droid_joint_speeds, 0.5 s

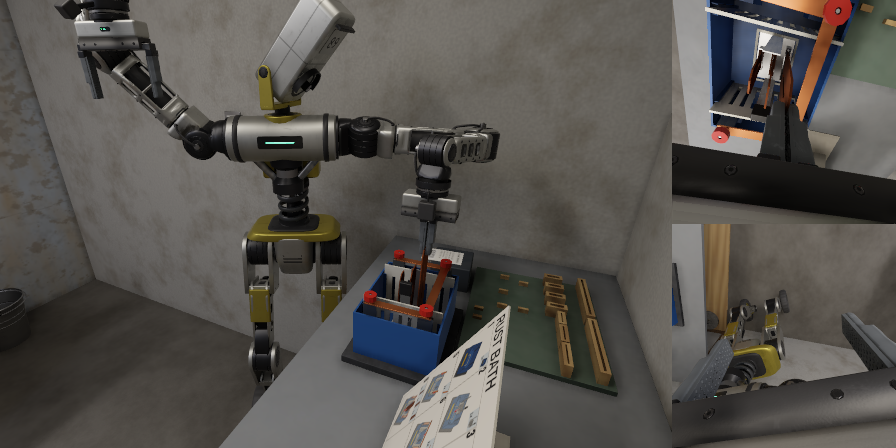R joints -9 138 49 91 -37 112 -141, 314 -255 564, 0 0 -100, 0 -100 0, 110. L joints 67 82 -60 122 -90 93 15, 352 343 239, 6 -3 -100, 41 91 -1, 2. Torso joints 471. Base. Camera 1059 177 601, -92 -4 -39, -3 100 -2

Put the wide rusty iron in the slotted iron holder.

[0.00, 0.00, 0.00, 0.00, 0.00, 0.00, 0.00, 0.00, -0.03, 0.04, -0.01, 0.03, -0.02, -0.05, -0.01, 1.00, 0.000, 0.000, 0.000, 0.000]
